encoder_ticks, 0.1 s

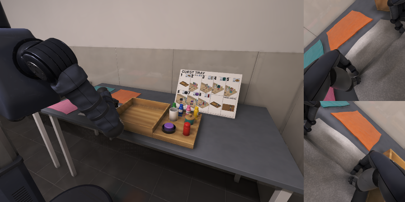R joints 21 14 -51 100 5 -69 41, 486 11 18, 0 9 -100, 96 27 2, 0, tips 16 38 124, 16 55 125, 7 45 63, -10 43 56, -22 42 51. L joints -2 15 -9 112 15 -68 7, 474 190 18, 1 -9 -100, -99 15 -2, 0, tips 16 -35 124, 17 -51 125, 7 -45 63, -11 -43 56, -22 -42 51. Torso joints 760. Base. Camera -175 -688 534, 79 43 -43, 47 -88 -2
2290,2207,1467,3183,2106,1263,2516,0,16,38,124,16,55,125,7,45,63,-10,43,56,-22,42,51,2020,2218,1945,3320,2220,1276,2132,0,16,-35,124,17,-51,125,7,-45,63,-11,-43,56,-22,-42,51,760,0,0,2048

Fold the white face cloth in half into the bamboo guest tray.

2292,2207,1469,3192,2109,1253,2514,0,17,54,117,19,37,117,7,45,63,-11,43,56,-22,42,51,2024,2220,1946,3328,2222,1266,2133,0,18,-55,117,21,-33,116,7,-45,63,-11,-43,56,-22,-42,51,760,0,0,2048
